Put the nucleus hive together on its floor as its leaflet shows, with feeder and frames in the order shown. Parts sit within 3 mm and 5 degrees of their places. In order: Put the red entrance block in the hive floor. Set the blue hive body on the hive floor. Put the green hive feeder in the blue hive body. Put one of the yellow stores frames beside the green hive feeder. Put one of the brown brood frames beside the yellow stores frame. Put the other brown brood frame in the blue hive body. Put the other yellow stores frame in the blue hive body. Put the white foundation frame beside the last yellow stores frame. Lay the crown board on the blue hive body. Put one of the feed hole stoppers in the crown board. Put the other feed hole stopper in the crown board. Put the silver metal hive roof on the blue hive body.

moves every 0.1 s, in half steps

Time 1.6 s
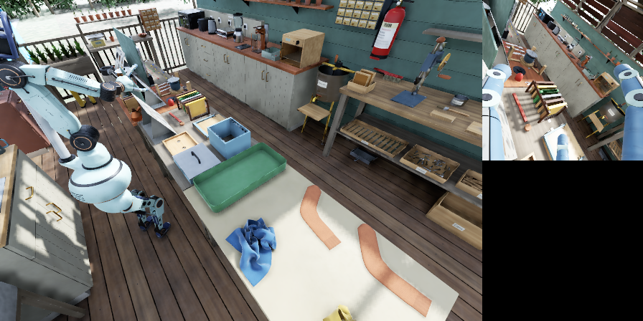C544 R331619565515515598598486487142t500418647i571541647m429541647e245574481

Rt500501500i499500500m501500500
R494506502497496497500t500512500i490494500m510494500
R485516505492492494500
R474526510484486490500t500510499i491495499m509495499
R466534511479482488500t500507499i491495499m509495499
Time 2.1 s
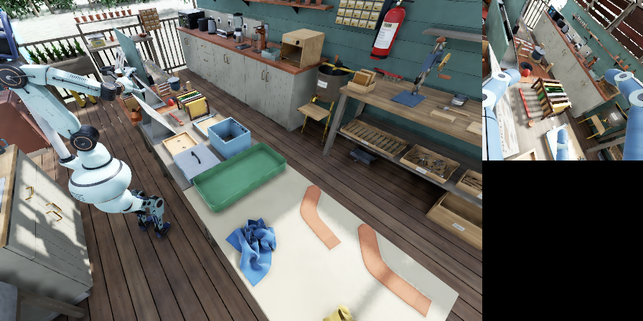C544 R328623566510520597598481494123t500430647i560535647m440535647e246574480

R461540510476478485500t500506500i490495500m510494500
R461542510476478483500t500505500i490494500m510494500
R463540510476478485500t500506500i489494500m511494500
R464538505477476482500t500507500i490494500m510494500
R465536503477476482500t500508500i490494500m510494500
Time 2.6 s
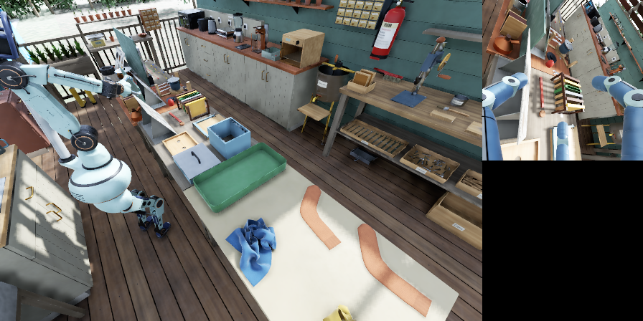C544 R316635568493542590591466522090t500442646i544525647m457525647e248574477

R469536502479476481500t500509500i490494500m510494500
R470534499479476480500t500509500i490494500m510494500
R472532496481476479500t500509500i490494500m510494500
R475532495481476479500t500511500i490494500m510494500
R479530494483478478500t500512500i490494500m510494500
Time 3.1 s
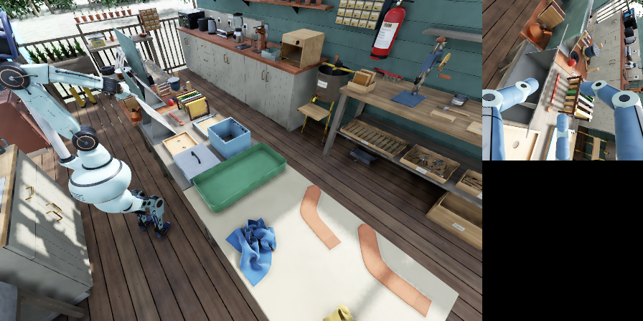C544 R308645568484560578576457549057t500457647i529517647m471516647e251573474

R481528493483478478500t500512500i496497500m505498500
R480526492483476478500t500512500i496498500m504498500
R485524492484476478500t500503500
R489522493486476477500t500506498i488493496m511493496
R491520492486474475500t500505500i499499500m501499500
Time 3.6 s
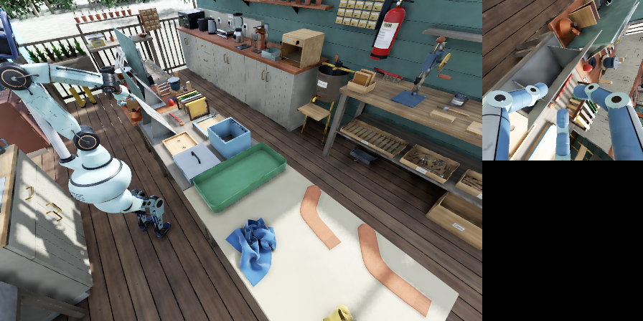C544 R304652565483574565552451570034t500470646i519511645m481511645e253573471

R492520494486476475500t500509498i492495497m509495497
R492518494488476476500t500516494i484491491m516491491
R496516495490474476500t500500501i504502501m496502501
R498514494490474476500
R499510496490476476500
